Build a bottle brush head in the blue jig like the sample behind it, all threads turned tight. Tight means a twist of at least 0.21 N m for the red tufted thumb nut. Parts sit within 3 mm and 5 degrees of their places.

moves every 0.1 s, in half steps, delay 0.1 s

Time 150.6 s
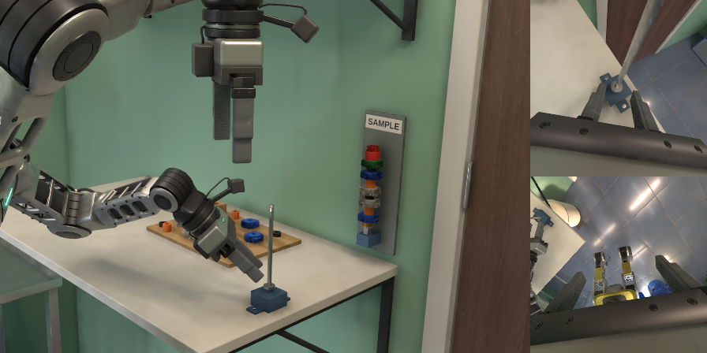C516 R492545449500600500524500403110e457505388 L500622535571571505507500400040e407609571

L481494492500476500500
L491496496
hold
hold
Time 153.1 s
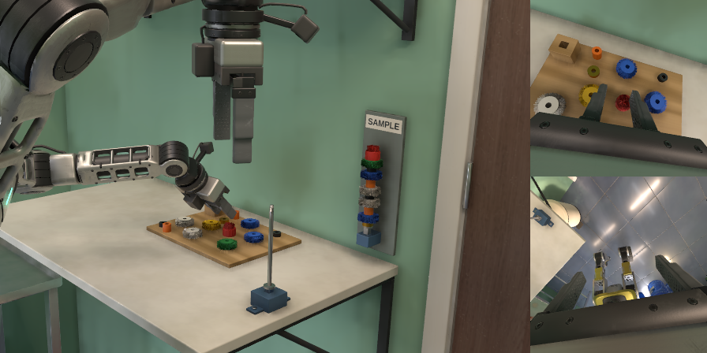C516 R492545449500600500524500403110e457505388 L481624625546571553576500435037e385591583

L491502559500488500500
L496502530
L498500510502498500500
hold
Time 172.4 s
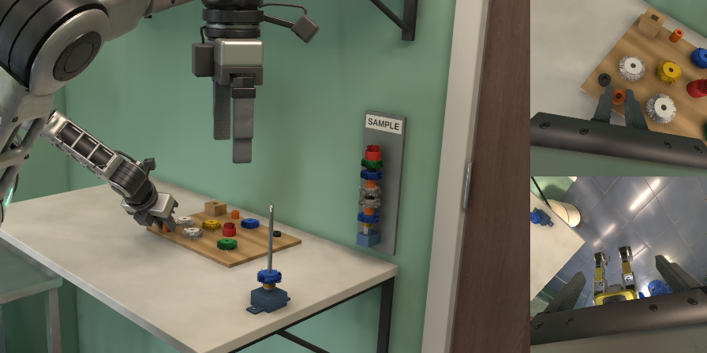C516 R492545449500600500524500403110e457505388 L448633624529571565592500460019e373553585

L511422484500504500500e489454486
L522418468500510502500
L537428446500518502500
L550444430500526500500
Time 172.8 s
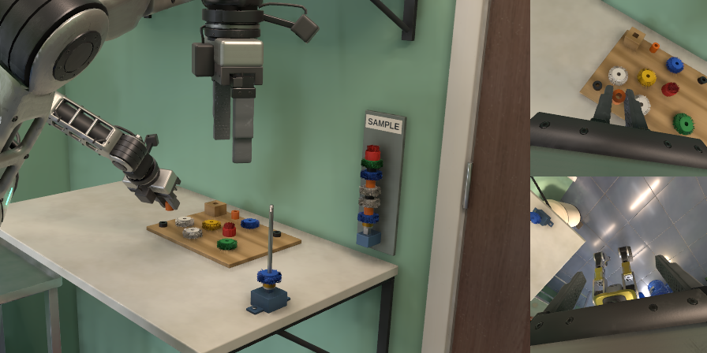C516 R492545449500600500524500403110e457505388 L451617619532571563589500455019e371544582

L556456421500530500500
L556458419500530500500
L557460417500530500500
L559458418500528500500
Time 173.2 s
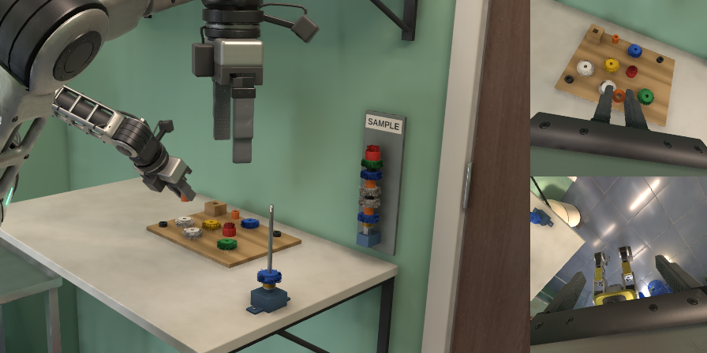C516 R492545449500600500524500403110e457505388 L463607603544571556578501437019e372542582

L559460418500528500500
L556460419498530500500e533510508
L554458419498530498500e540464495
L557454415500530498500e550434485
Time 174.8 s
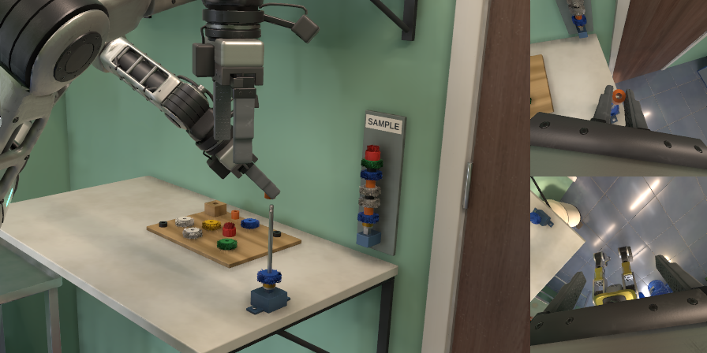C516 R492545449500600500524500403110e457505388 L507585536568571517524500403019e415522568

hold
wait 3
L500498502
hold
L500500502
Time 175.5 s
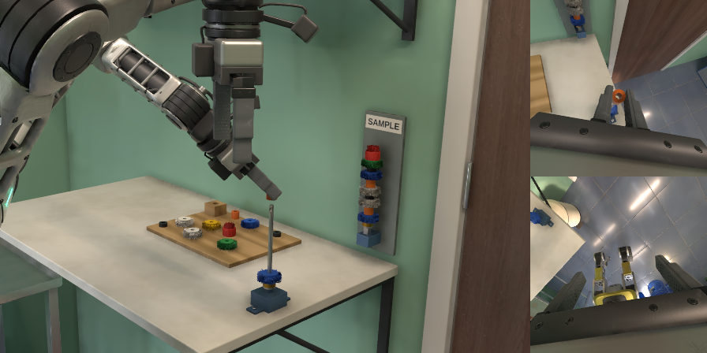C516 R492545449500600500524500403110e457505388 L508585536568571517524500403019e416522568

hold
hold
L498510500
L498520500e508518512
L500526500e509526516
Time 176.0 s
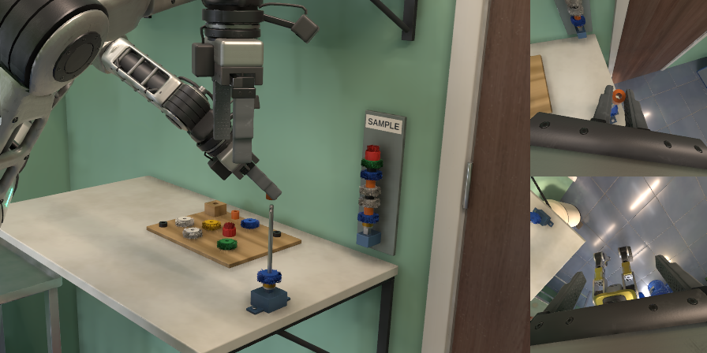C516 R492545449500600500524500403110e457505388 L508585536568571517524500403019e416522568

L500528500e510524512
L498540500e513522509
L498562502
L497592504
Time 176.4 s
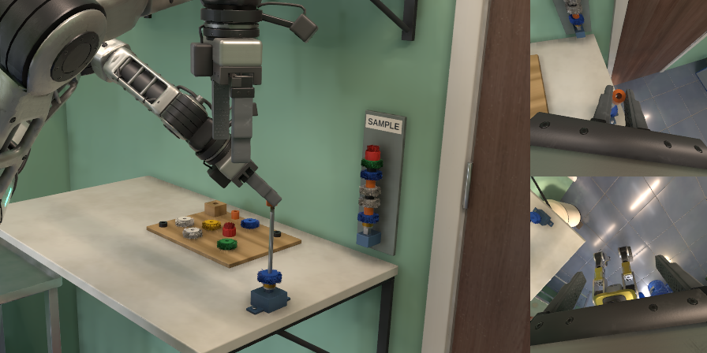C516 R491544449500600500524500403110e457505388 L508587536571568517524500403019e418527571

L506582503
L498572500
L498570498
L500568500
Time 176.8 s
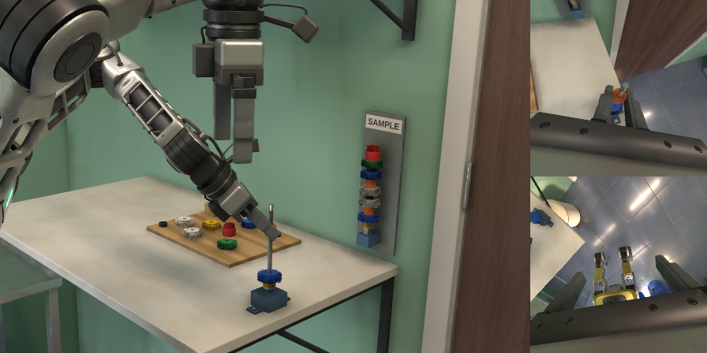C516 R492545449500600500524500403110e457505388 L508605536568571517524500403019e424533571

L500558500
L500542500
L500528500500500500513
L500514500
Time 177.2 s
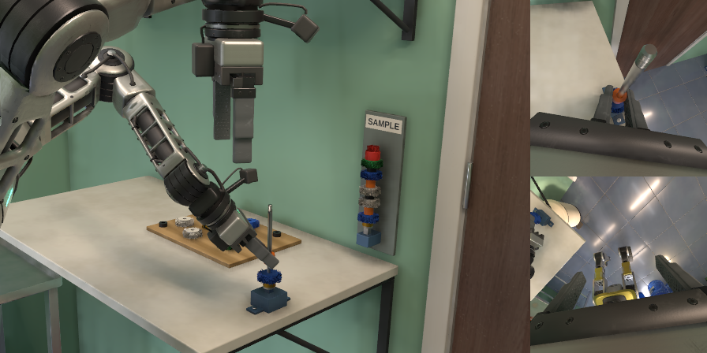C516 R492545449500600500524500403110e457505388 L508618536569571517524500403019e429539571

hold
hold
hold
hold
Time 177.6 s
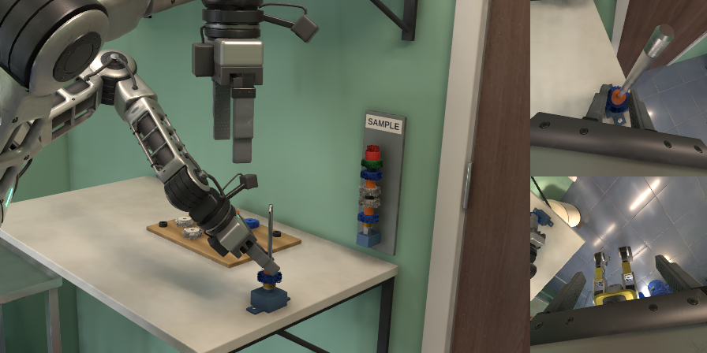C516 R492545449500600500524500403110e457505388 L508619536568571517524500403032e430540571

hold
L473496493
L445494491500500500503
L424494514500494500500
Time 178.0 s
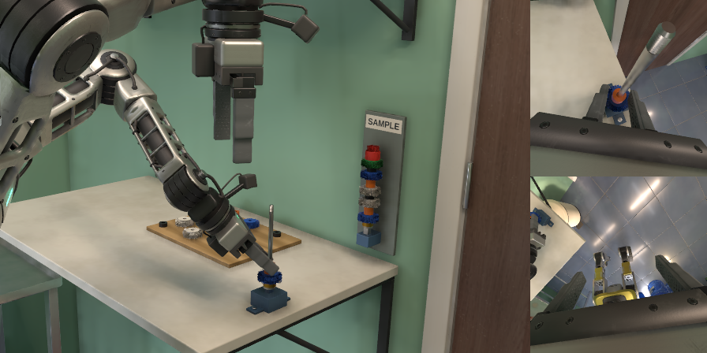C516 R492545449500600500524500403110e457505388 L506619535568571517524500403032e429540571

L423498542500486500505
L435504575500480500500e430502536
L451508598500476500503
L459510606500472500500
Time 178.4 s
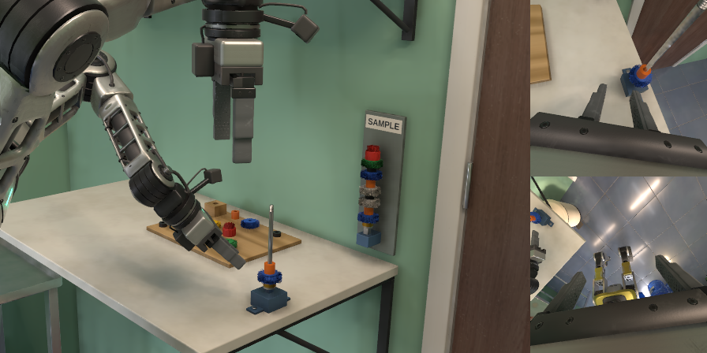C516 R492545449500600500524500403110e457505388 L490619543567571523532500405038e417540578

L459510608500472500504
L459508610500472500500
L459508610502472500503e410548524
L457508608502472500500
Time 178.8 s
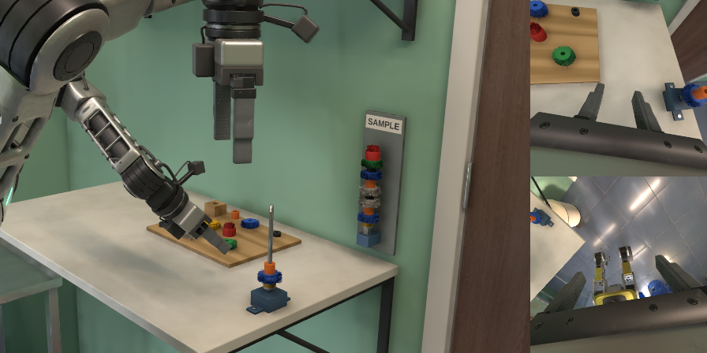C516 R492545449500600500524500403110e457505388 L481621566561571535550500414045e398545585

L457508606500474500503
L461506598500476500500
L464508591500476500504e420630491
L464510591500476500500e441622479
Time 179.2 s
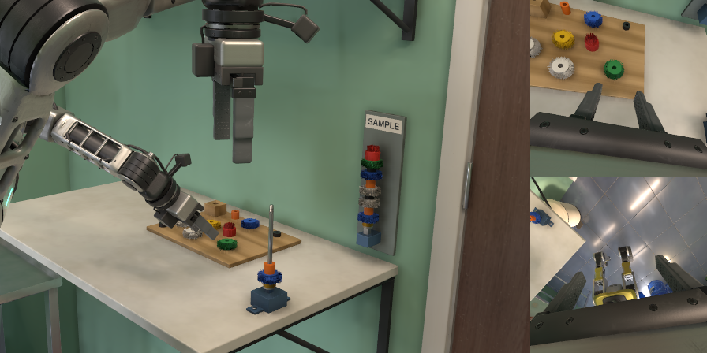C516 R492545449500600500524500403110e457505388 L472622589554571546566500425051e378563587

L456510602502474502500e454586477
L462506593502476500500
L470506572502482500500
L482502543502488500500
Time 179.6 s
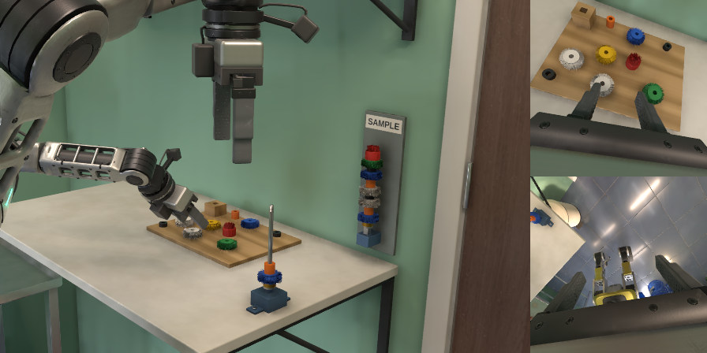C516 R492545449500600500524500403110e457505388 L464624608544571555578500437055e368582583

L493500517
hold
hold
hold
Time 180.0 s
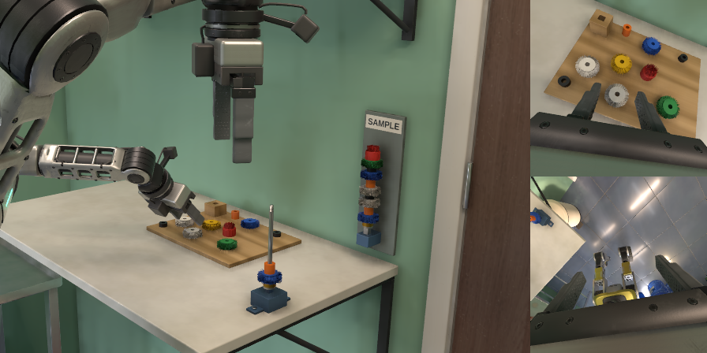C516 R492545449500600500524500403110e457505388 L462625614541571558581501441055e367584582

L500500500
hold
L502500498
hold
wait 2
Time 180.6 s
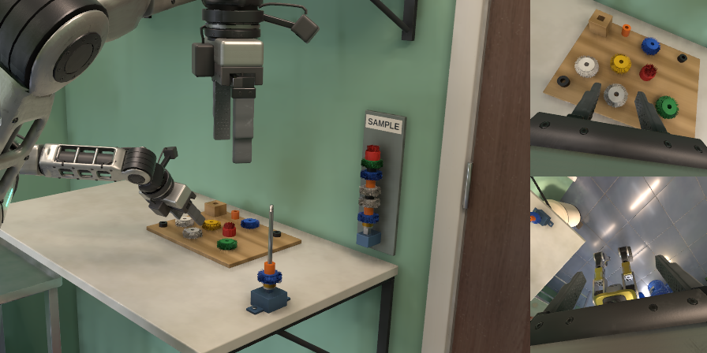C516 R492545449500600500524500403110e457505388 L462625614541571558581501442055e367583583

L503514505
L508526512
L510530512
L506528509
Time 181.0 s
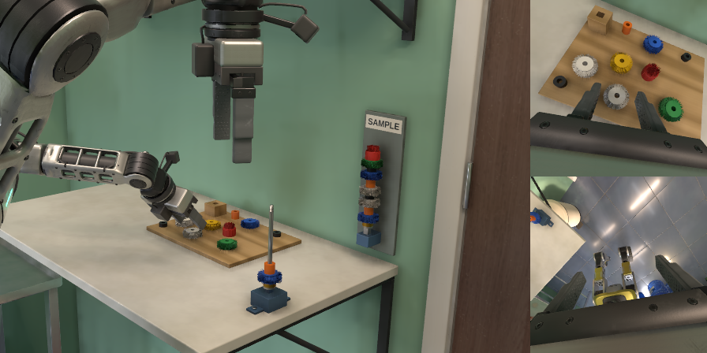C516 R492545449500600500524500403110e457505388 L463628615541571558581501442055e369582583

L503526505
L502522502
hold
hold
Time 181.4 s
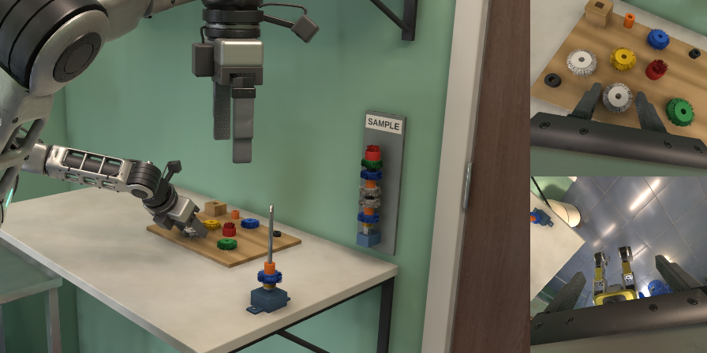C516 R492545449500600500524500403110e457505388 L464633616541571558581501441055e371580584

hold
L500502498498500500460
L500502500500500500460
L500500500500500500460
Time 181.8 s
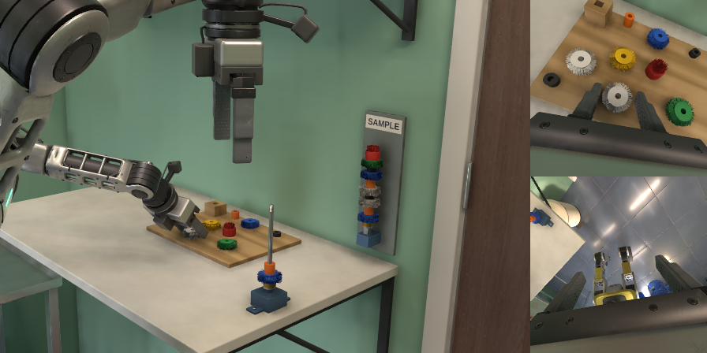C516 R492545449500600500524500403110e457505388 L464633616541571557581500441043e371580584

L500500500500500500490
L500500500500500500490
L500500500500500500490
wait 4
L500472500
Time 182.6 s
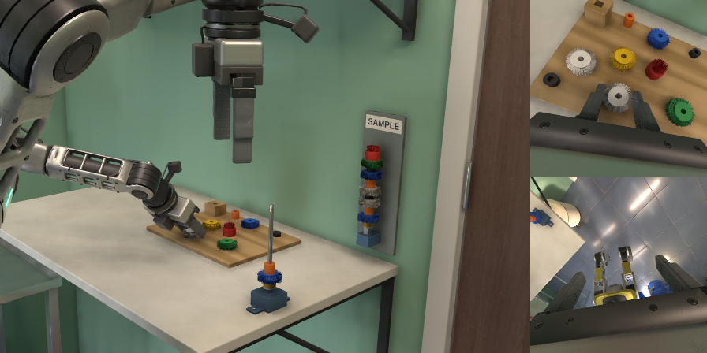C516 R492545449500600500524500403110e457505388 L464633616541571557581500441043e371580584

L503440496
L510418478500506500500
L522412457500512500500
L537422436500520500500
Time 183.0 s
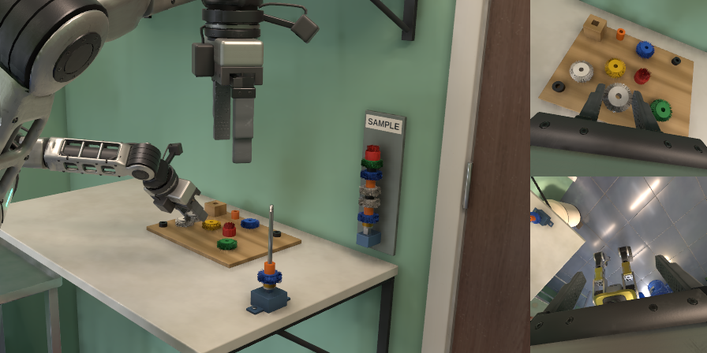C516 R492545449500600500524500403110e457505388 L466620613543571556579500439043e370580584

L546436419500526500500
L549444412500528500500
L550446408500528500500
L550448408500528500500
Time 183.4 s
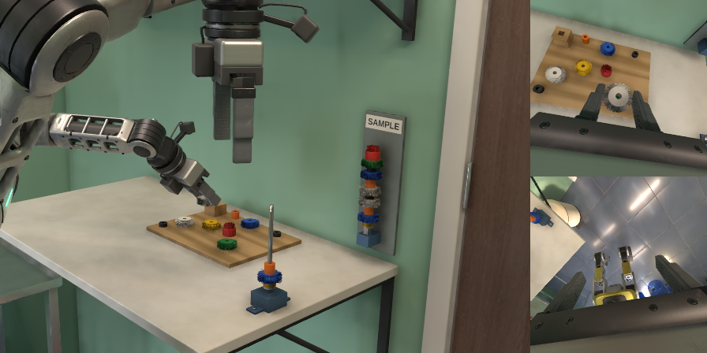C516 R492545449500600500524500403110e457505388 L475606596552571548567500426043e375569587

L550448408498528500500
L550448408498528500500
L550448408500530500500e550424483
L548448407500530500500e551434479
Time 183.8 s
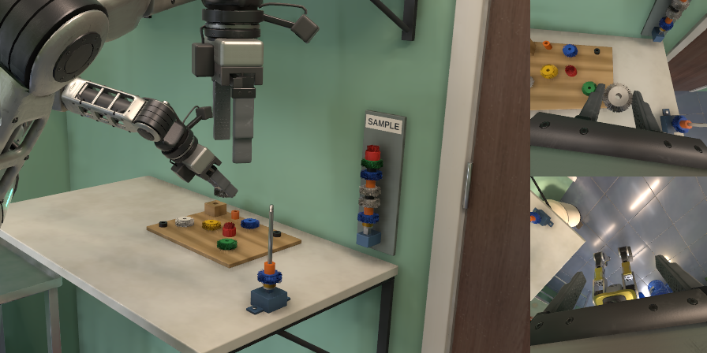C516 R492545449500600500524500403110e457505388 L486595576561571536551500414043e386547586

L548450407498528500500e550438475
L551454406498528500500e552440471
L551460404500528500500e557446466
L551474404500520498500
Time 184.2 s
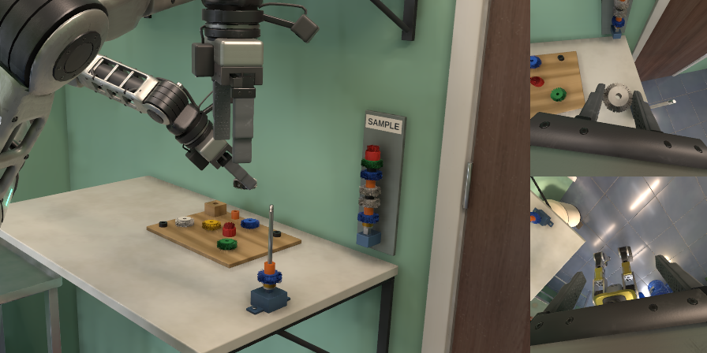C516 R492544449500600500524500403110e457505388 L497585556567571522531500405043e397533580

L551492406500512498500
L542506420498506500500
L529510442e554492474
L513506472e530506492
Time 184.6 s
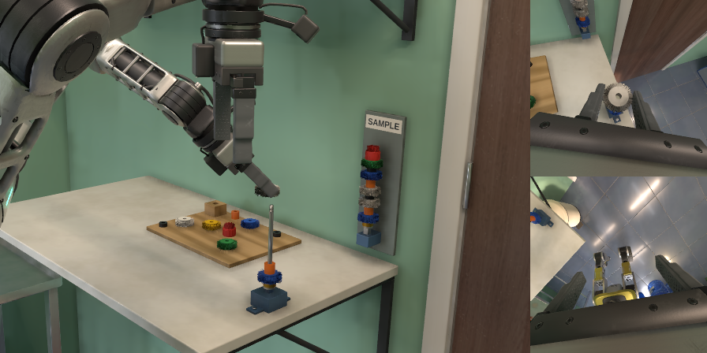C516 R492545449500600500524500403110e457505388 L506584538568571517524500403043e412523571

L503502493e510506500
hold
hold
hold
hold
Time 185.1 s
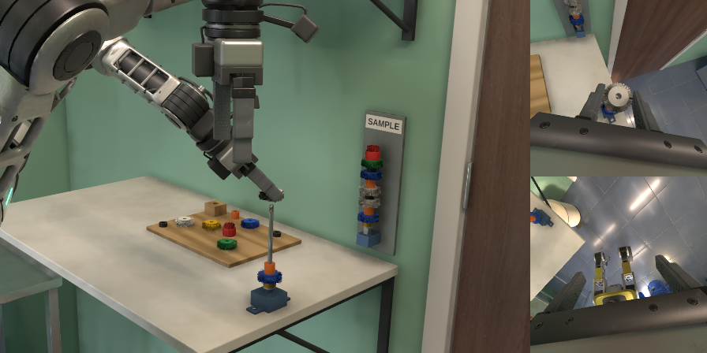C516 R492545449500600500524500403110e457505388 L507584536569571516524500403043e416524570

L500500502
L499500504
hold
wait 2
L500510498
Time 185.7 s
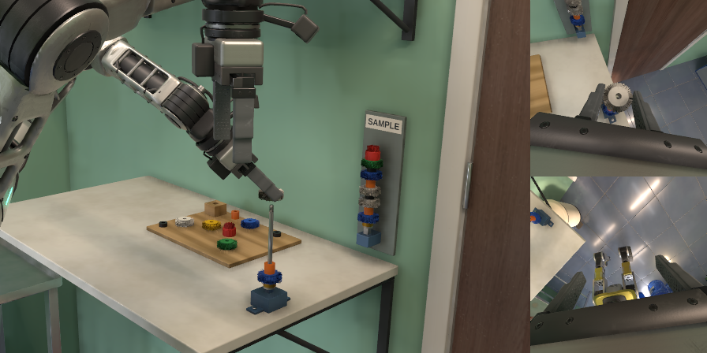C516 R492545449500600500524500403110e457505388 L507584536569571516524499403043e416524570

L500520498
L500528500
L500530500
L500544500
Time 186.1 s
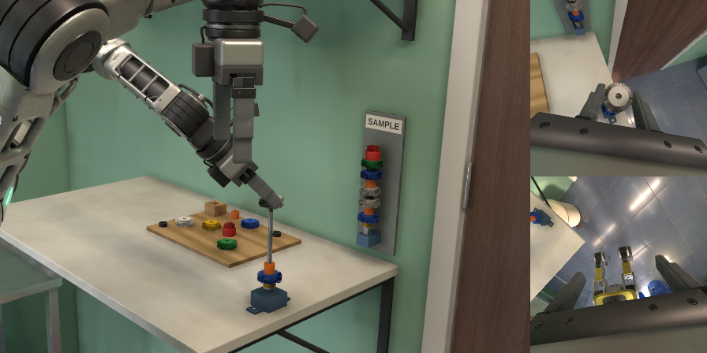C516 R492545449500600500524500403110e457505388 L507589536569571516524499403043e417525570

L500558500
L496584501
L502576500e529538506
L500572500e529542506
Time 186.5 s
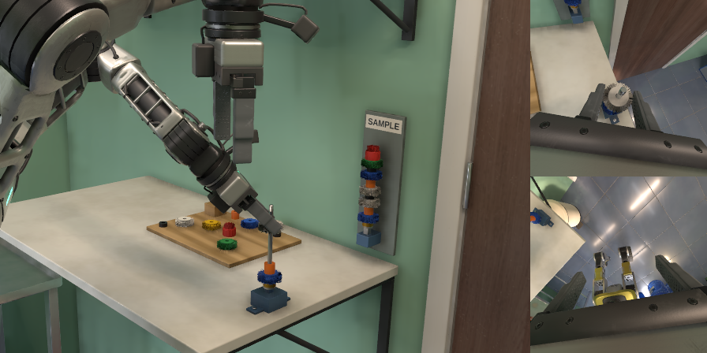C516 R492545449500600500524500403110e457505388 L508602536569571516524500403043e422529571

L500564500e526538505
L500548500
L500530500500500500514
L500514500
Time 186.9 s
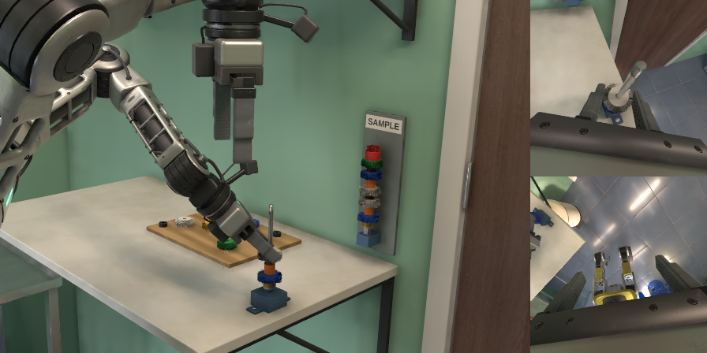C516 R492545449500600500524500403110e457505388 L508614536569571516524500403043e427537571

hold
hold
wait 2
L472498495
L443496489
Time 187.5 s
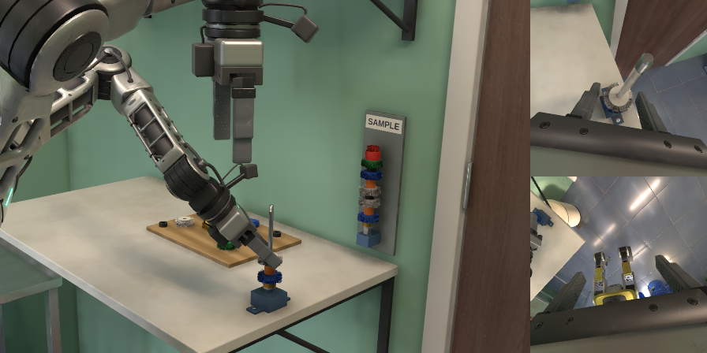C516 R492545449500600500524500403110e457505388 L508615536569571516524500403057e428538571

L416494484e461502523
L410494493500498500496e452508529
L442502536500492500500e445516532
L489510581500486500497e445520530
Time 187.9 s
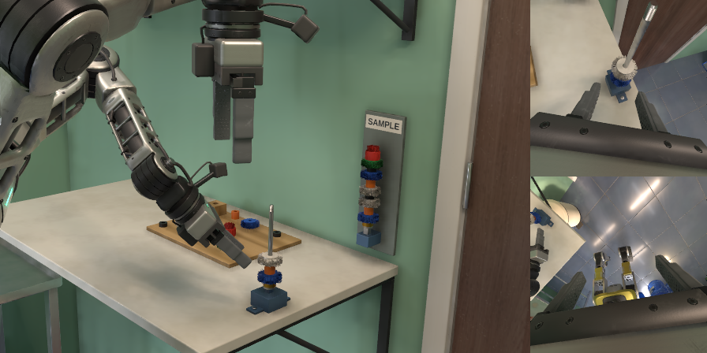C516 R492545449500600500524500403110e457505388 L492614534569571517524500403052e420538576

L517516605502482500500e452522526
L526514609500482500497e462520519
L530514608500482500500e473514513
L530512608500482500497e482512509
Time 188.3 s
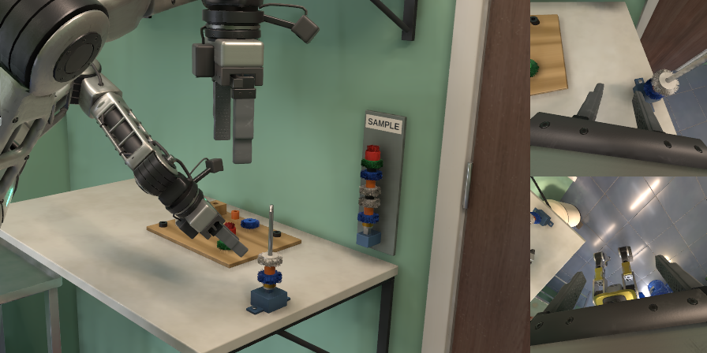C516 R492545449500600500524500403110e457505388 L493616553567571525535500406046e409542582

L528514607500484500500e489512506
L528512607500484500497e497510504
L528514607502482500500e506506501
L529514605502482500496e515508499
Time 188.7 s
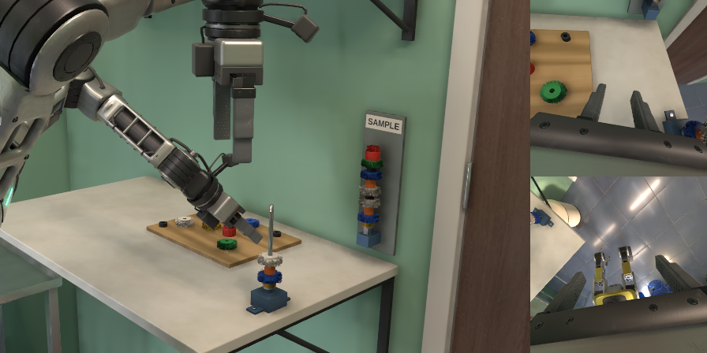C516 R492545449500600500524500403110e457505388 L499619576563571532546499411040e407545583

L529514605500484500500e528496491
L528512607500484500497e539490485
L529510605500482500500
L528512601500482500500
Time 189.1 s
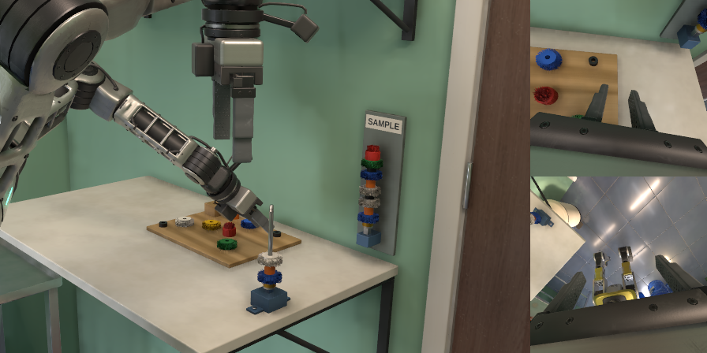C516 R492544449500600500524500403110e457505388 L505622599558571540557500418033e412544581

L523510584502486500500
L515508560502490500500
L508504530
hold
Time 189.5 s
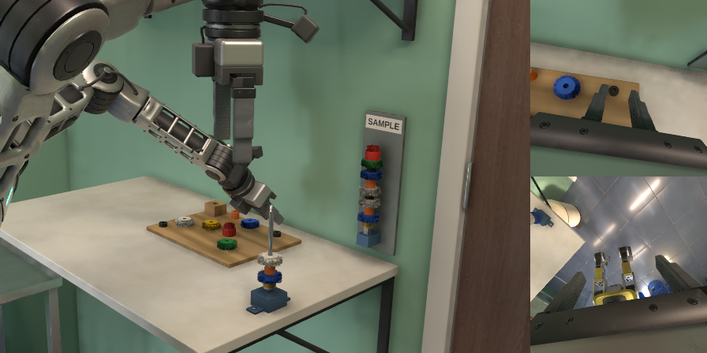C516 R492545449500600500524500403110e457505388 L510624617553571546565500424033e421546579

L500500500
hold
hold
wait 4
L506514503
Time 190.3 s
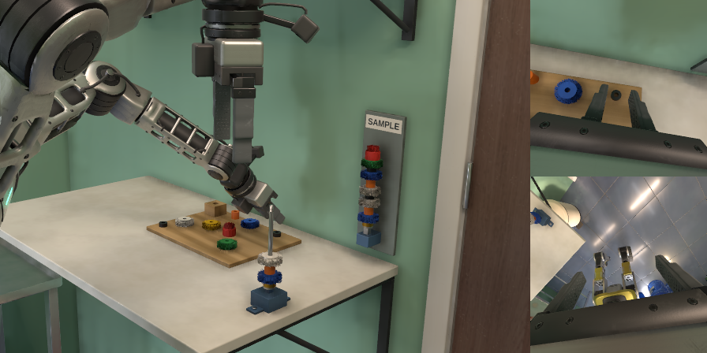C516 R492545449500600500524500403110e457505388 L510624618553571547566500424033e422547578

L511528508
L511534508e536508482
L509532508e554490463
L506524503500500498500e562482453
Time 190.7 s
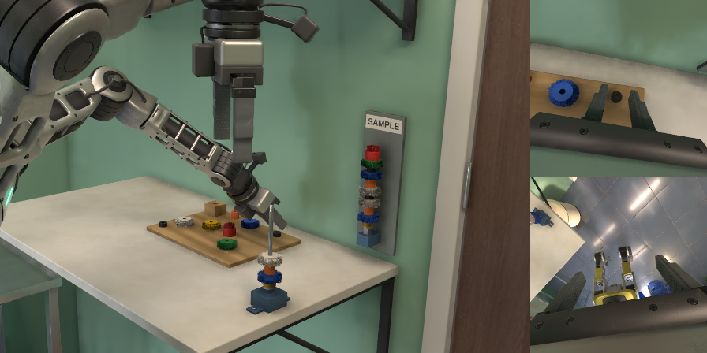C516 R492545449500600500524500403110e457505388 L512629619553571547566500424033e426549577

L502516500e556482452
L498508502
hold
hold
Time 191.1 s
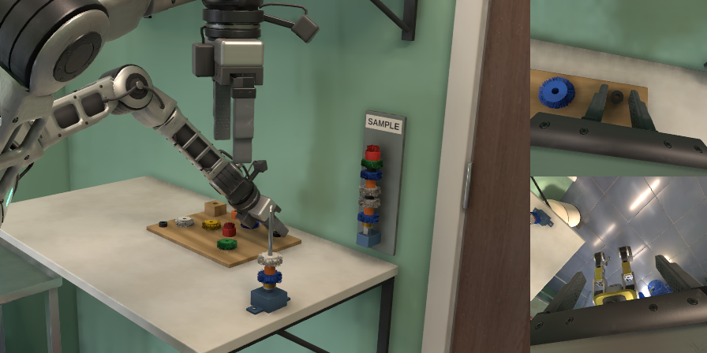C516 R492545449500600500524500403110e457505388 L513633620554570547565500424033e436545568

L500500500500500502467
hold
hold
hold
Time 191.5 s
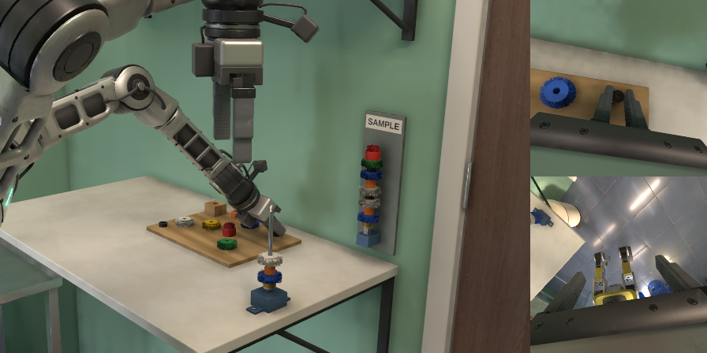C516 R492545449500600500524500403110e457505388 L512633620553571546565500424019e437545567

hold
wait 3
L500476500e494484501
L501446496e482462501
L499420482500504500500e462446507
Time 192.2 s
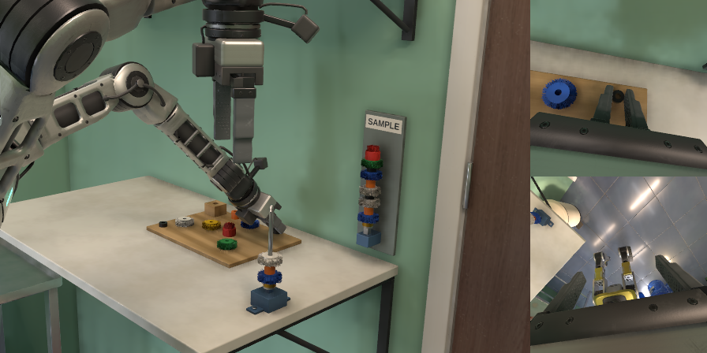C516 R492545449500600500524500403110e457505388 L512630620553571547565500424019e437544567

L497414461500508500500e442444515
L494422434498512500500e430452523
L494436415500516500500e430468527
L496442406500520500500e434482526
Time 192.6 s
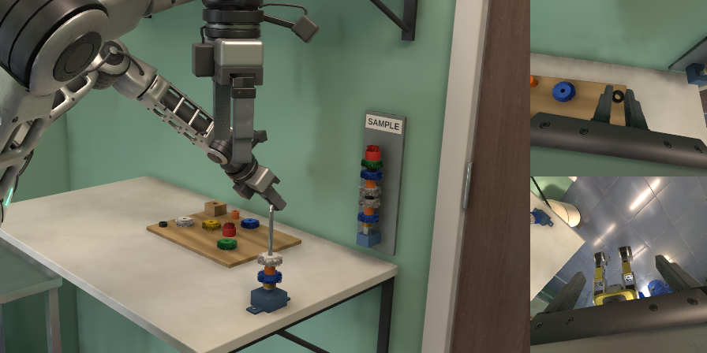C516 R492545449500600500524500403110e457505388 L512613609556571543560500420019e426533570

L496446404500520500500e443490522
L496448404500520500500e455488512
L496448404500520500500e470478498
L496446404498520500500e478470490
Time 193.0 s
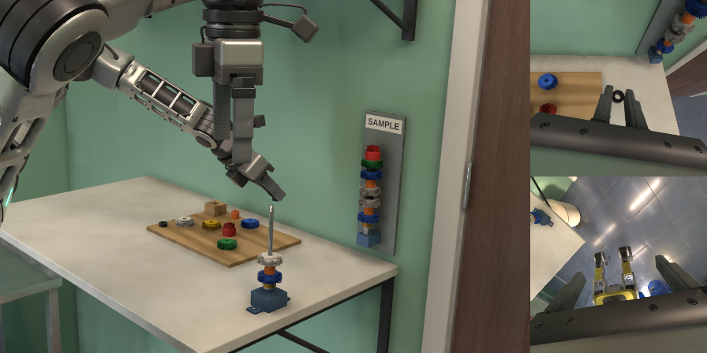C516 R492545449500600500524500403110e457505388 L511601589562570534548500412019e413529574

L494446403498518500500e479476492
L494448403500518500500e482486497
L494450403500520500500e487484491
L494454401500520502500e494478487
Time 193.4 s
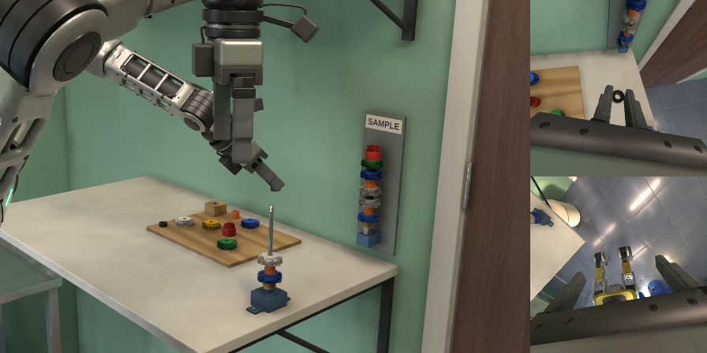C516 R492545449500600500524500403110e457505388 L510590568567570525535500406019e409525573

L493462397500518502500e504488491
L492480395500514500500e517500495
L493496399498508500500e531510496
L495506418e536512495
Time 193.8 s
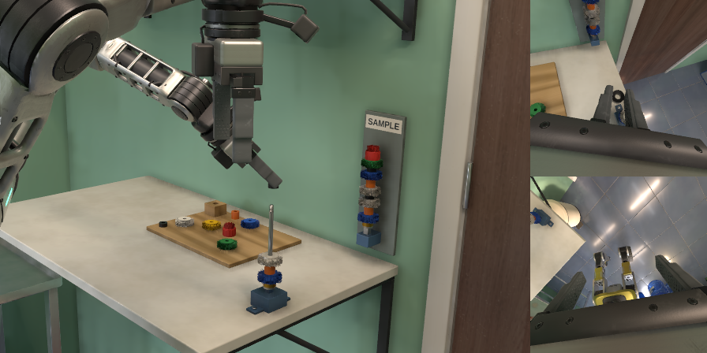C516 R492545449500600500524500403110e457505388 L508583546569571517524500403019e410522571

L497510440e530506492
L498508469
hold
hold
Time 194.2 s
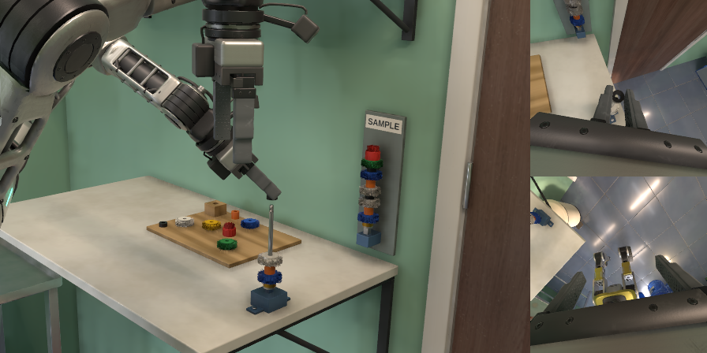C516 R492545449500600500524500403110e457505388 L507584536569571517524500403019e416523569

hold
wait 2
L498508500
L498518500
L500524500
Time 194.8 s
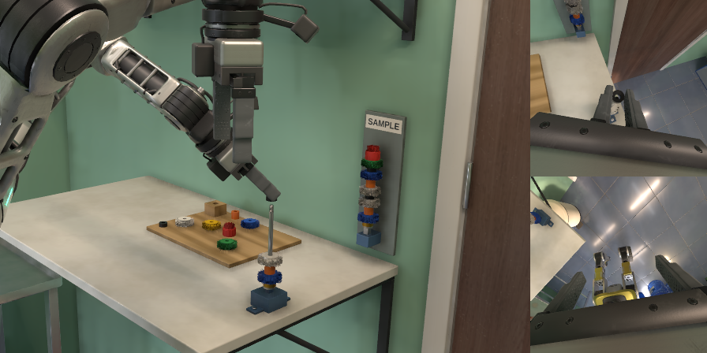C516 R492545449500600500524500403110e457505388 L507586536569571516524499403019e416523569

L500528500
L500536500
L500546500
L498566500
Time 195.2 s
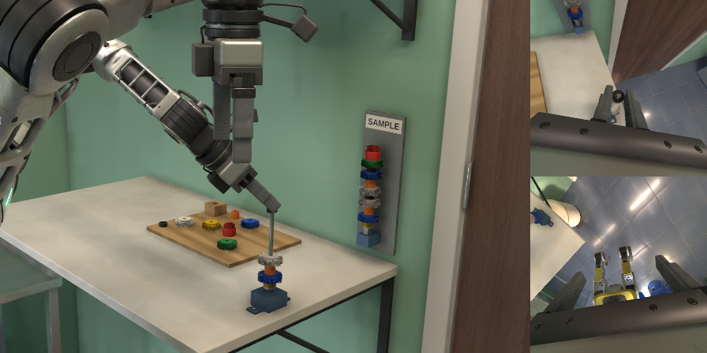C516 R492544449500600500524500403110e457505388 L508590536570569517523499403019e418525570

L500584502e533536506
L500566500e527536507
L498554500e521532506
L500540500
